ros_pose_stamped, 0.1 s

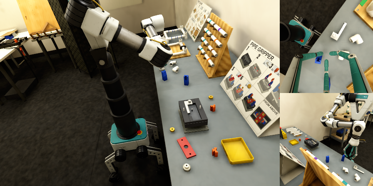R 363 135 99, 0 -2 -100, 100 10 0, 26, tips 0 -20 200, 17 10 200, -17 10 199. Base. Camera 251 -1018 740, -7 80 -59, 98 -6 -19
pose: {position: {x: 0.3629, y: 0.1345, z: 0.0989}, orientation: {x: 0.672, y: 0.740, z: -0.009, w: 0.007}}
gripper: {position: 0.0263}
thumb: {thumb_x: 0.0000, thumb_y: -0.0199, thumb_z: 0.1999}
index: {index_x: 0.0169, index_y: 0.0096, index_z: 0.1995}
middle: {middle_x: -0.0167, middle_y: 0.0098, middle_z: 0.1992}
base: {forward: 0.0000, left: 0.0000, turn_left: 0.000}

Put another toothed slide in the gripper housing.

pose: {position: {x: 0.3528, y: 0.1940, z: 0.0901}, orientation: {x: 0.663, y: 0.749, z: -0.004, w: 0.004}}
thumb: {thumb_x: 0.0000, thumb_y: -0.0198, thumb_z: 0.1999}
index: {index_x: 0.0176, index_y: 0.0100, index_z: 0.2003}
middle: {middle_x: -0.0168, middle_y: 0.0099, middle_z: 0.1991}
base: {forward: 0.0000, left: -0.0001, turn_left: 0.000}
